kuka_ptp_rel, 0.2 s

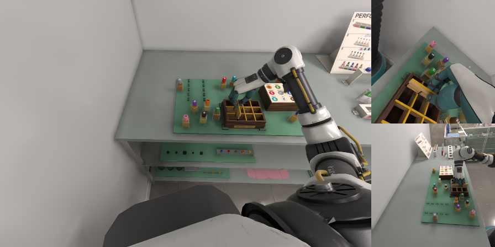R joints 23 52 101 90 -98 -53, 437 -361 97, -1 2 -100, 28 96 2, 0, tips 14 40 125, 23 55 125, 7 55 125, -10 42 57, -22 41 52. Torso joints 349. Base. Camera 79 -26 579, 55 -16 -82, -28 -96 1

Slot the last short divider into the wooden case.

PTP_REL {A1 -0.22, A2 -0.19, A3 -0.17, A4 -0.25, A5 0.14, A6 -0.31}
GRIP(0.0)
